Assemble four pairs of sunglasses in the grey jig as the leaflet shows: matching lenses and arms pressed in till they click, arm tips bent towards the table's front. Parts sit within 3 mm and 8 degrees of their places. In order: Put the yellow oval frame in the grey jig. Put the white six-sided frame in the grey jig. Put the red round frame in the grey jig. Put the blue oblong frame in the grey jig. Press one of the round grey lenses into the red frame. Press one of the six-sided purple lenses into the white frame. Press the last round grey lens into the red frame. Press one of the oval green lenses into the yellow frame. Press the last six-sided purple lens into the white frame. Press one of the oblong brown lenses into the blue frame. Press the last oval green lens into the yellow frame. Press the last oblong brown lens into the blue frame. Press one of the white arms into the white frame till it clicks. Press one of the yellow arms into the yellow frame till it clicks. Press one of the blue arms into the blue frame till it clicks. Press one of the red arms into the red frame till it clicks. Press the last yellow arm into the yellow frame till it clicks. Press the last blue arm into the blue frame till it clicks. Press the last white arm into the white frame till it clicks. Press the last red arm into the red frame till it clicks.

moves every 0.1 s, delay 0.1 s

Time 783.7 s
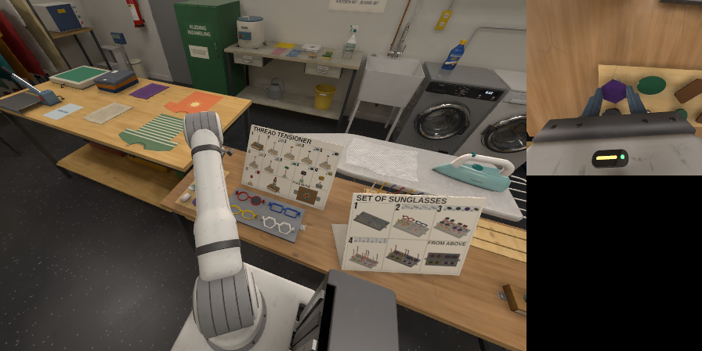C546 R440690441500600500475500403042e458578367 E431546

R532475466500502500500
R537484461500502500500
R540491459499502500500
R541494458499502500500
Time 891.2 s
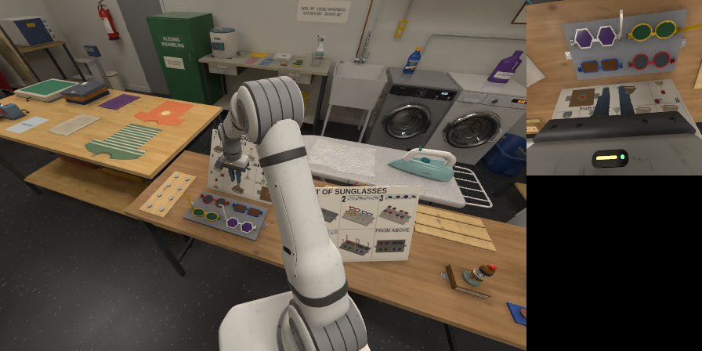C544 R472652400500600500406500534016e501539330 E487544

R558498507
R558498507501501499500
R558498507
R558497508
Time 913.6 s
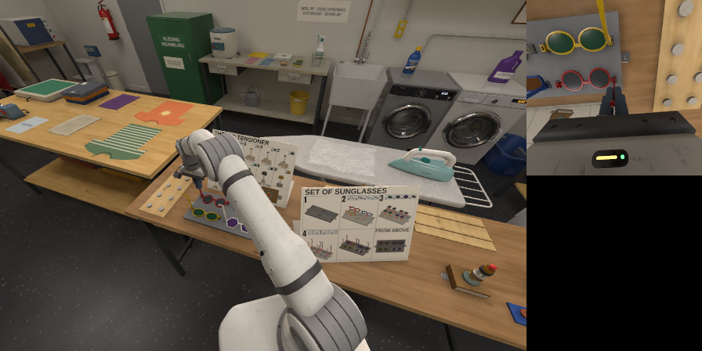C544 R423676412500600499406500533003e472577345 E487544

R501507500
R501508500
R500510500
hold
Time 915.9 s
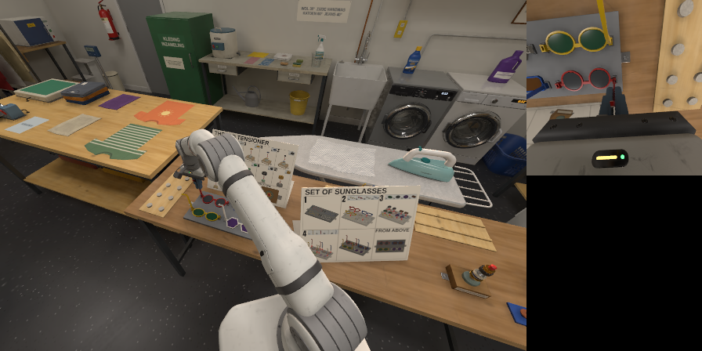C544 R423676412500600499406500533003e472577345 E487544

hold
R501494499
R501482500
R500472500
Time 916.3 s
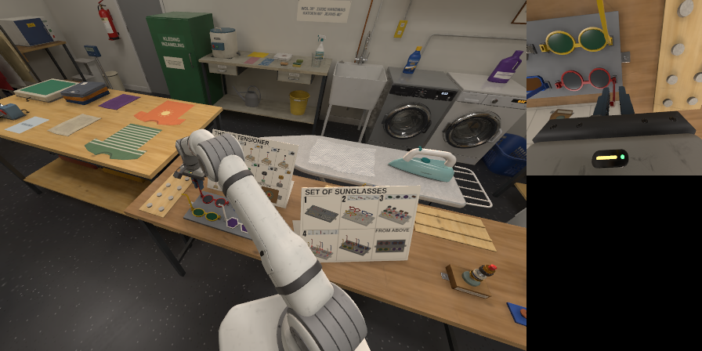C544 R423676412500600499406500533016e472577345 E487544

R500467500
R500466500
R500465500
R511470499
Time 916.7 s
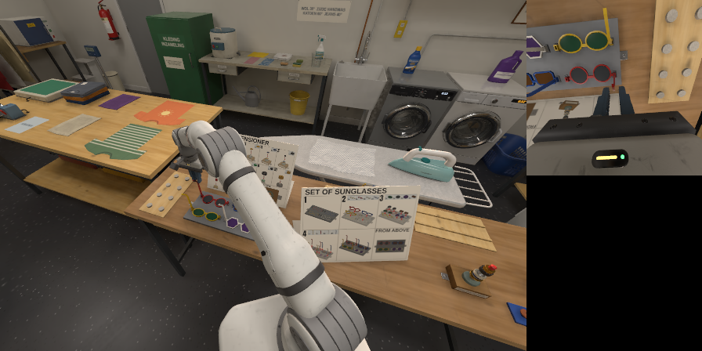C544 R423663412499600499406500533016e474571342 E487544

R531479499
R549487500
R556493500
R557496499
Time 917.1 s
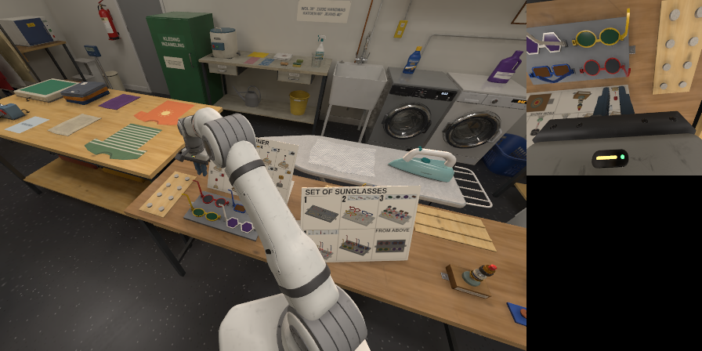C544 R434654412499600499406500533016e481560340 E487544

R557498498500501499500
R558498499
R557498499
R557498499
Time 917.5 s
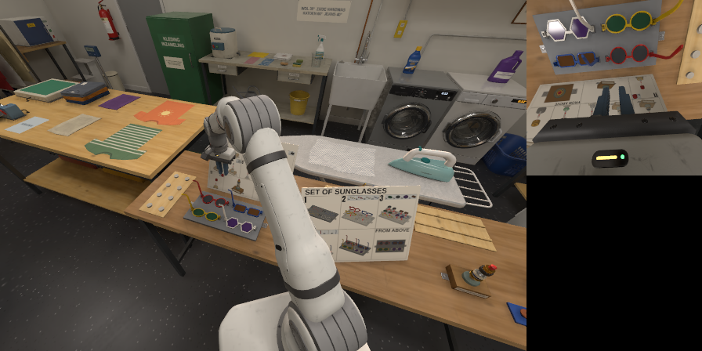C544 R458653412500600499406500534016e493550338 E487544

R557498499
R558498499501500499500
R557498500
R557498499500501500500
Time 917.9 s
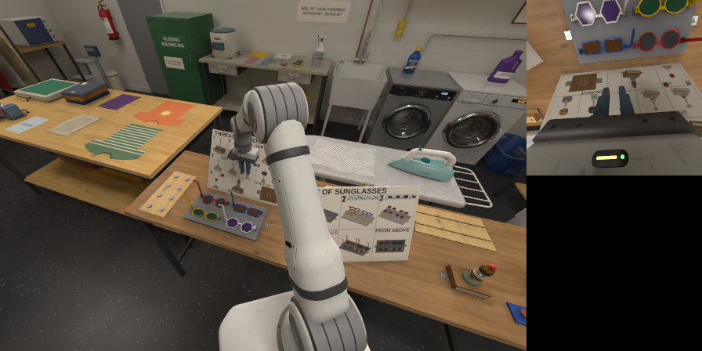C544 R482652411500600500406500534016e505544336 E487544

R557498499500501500500
R557498499
R557498499
R557498500
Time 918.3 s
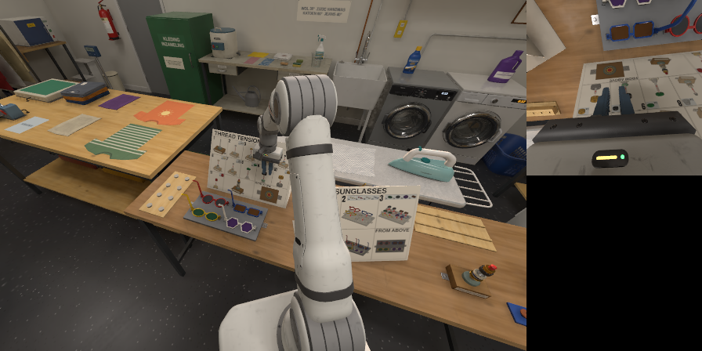C544 R505651411500600500406500534016e517540335 E487544

R557498499
R557498499501501499500
R557499499
R557500499
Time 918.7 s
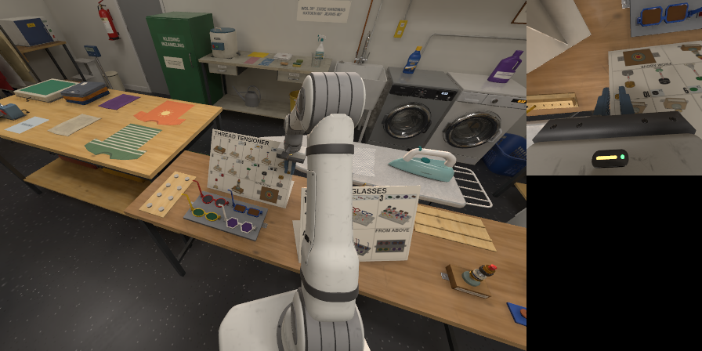C544 R529651410500600501406500535016e527539334 E487544

R557501500
R557502500
R557504499
R557505499500501500500
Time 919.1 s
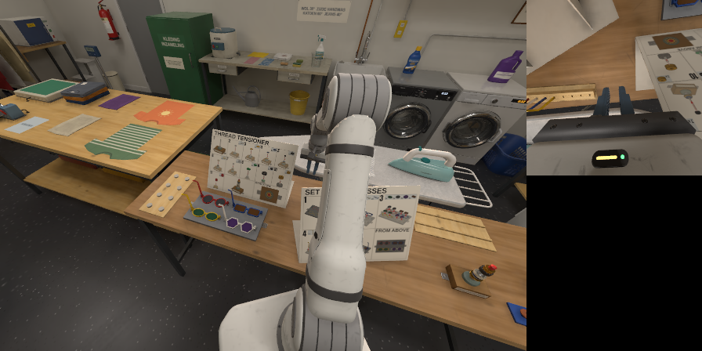C544 R553651410500600501406500535016e538540334 E487544

R557506499
R557507499
R556507499501500499500
R556507499
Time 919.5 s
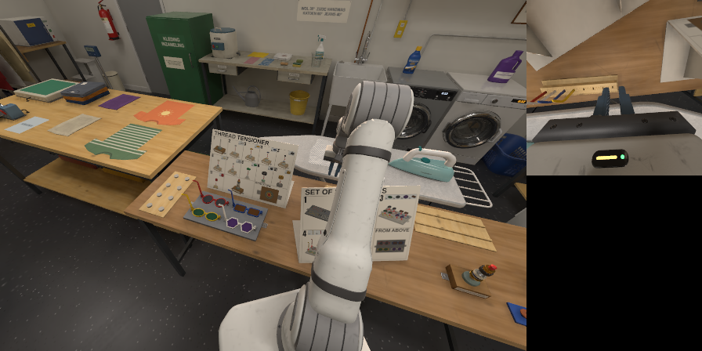C544 R577653410500600501407499536016e550544336 E487544

R556507500
R554507500500501499500
R548506499
R538505499
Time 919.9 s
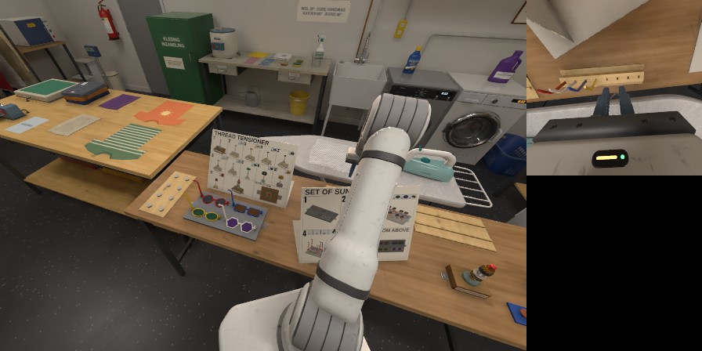C544 R600656409500600502407500536016e562551337 E487544

R528503500501500500500
R517502500
hold
R501500500
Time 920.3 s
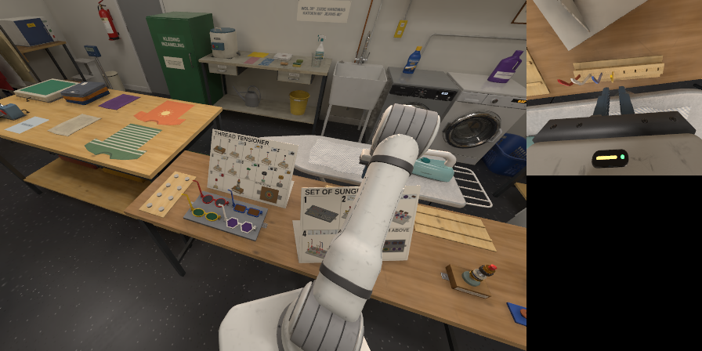C544 R612658409500600502407499536016e569556338 E487544

hold
R500500500
R500504499
R500511499
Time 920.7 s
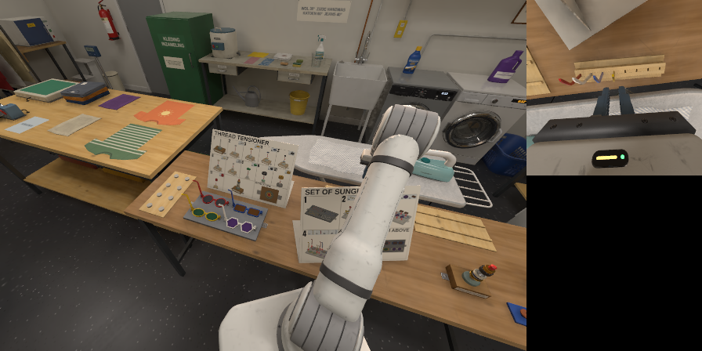C544 R613658409501600502407500536016e569556338 E487544

R500521500
R500529500
R500533500
R500532500
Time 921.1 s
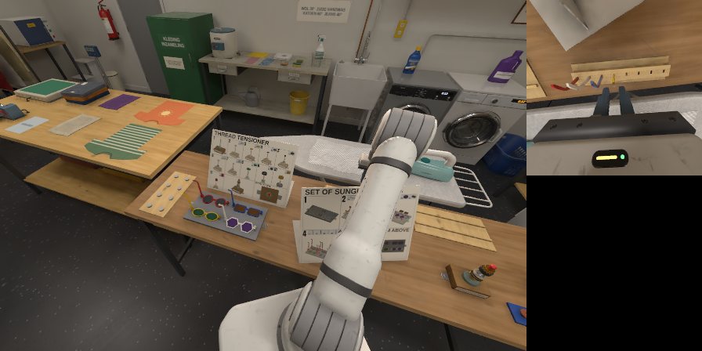C544 R613666409501600502407500536016e570559340 E487544

R500527500
R500520500
R500512500
R500505500
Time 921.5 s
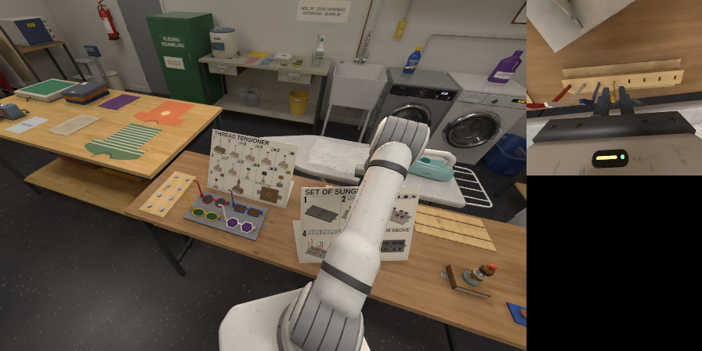C544 R613677409500600502407500536016e572565343 E487544

hold
hold
hold
R500500500500500500484
hold
